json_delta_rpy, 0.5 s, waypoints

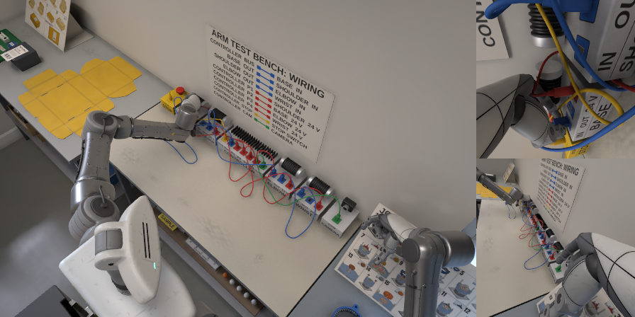R 562 -330 1121, -25 23 -94, 68 74 0, 58, tips 10 -1 134, 16 99 136, 6 47 81, -11 43 71. L 723 634 872, 0 83 -56, -100 -2 -4, 4, tips 16 -35 134, 18 -64 135, 7 -48 73, -11 -46 66. Base. Camera 0 -364 2058, 45 41 -79, 68 -73 0

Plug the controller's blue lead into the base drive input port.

{"right": {"position": {"x": -0.4, "y": -0.2, "z": 0.1}, "grip": 0.29, "thumb": {"thumb_x": 3.5, "thumb_y": 19.2, "thumb_z": -0.1}, "index": {"index_x": 0.0, "index_y": -21.0, "index_z": 0.0}, "middle": {"middle_x": 0.0, "middle_y": 0.0, "middle_z": 0.1}, "ring": {"ring_x": 0.0, "ring_y": 0.0, "ring_z": 0.1}}, "left": {"position": {"x": -3.7, "y": -11.3, "z": 18.1}, "grip": 0.14, "thumb": {"thumb_x": -0.9, "thumb_y": 5.6, "thumb_z": 0.5}, "index": {"index_x": -2.1, "index_y": -9.4, "index_z": -0.4}, "middle": {"middle_x": -0.6, "middle_y": 0.6, "middle_z": 5.2}, "ring": {"ring_x": 0.2, "ring_y": 2.0, "ring_z": 5.2}}, "base": {"forward": 0.0, "left": 0.1, "turn_left": 0.0}}
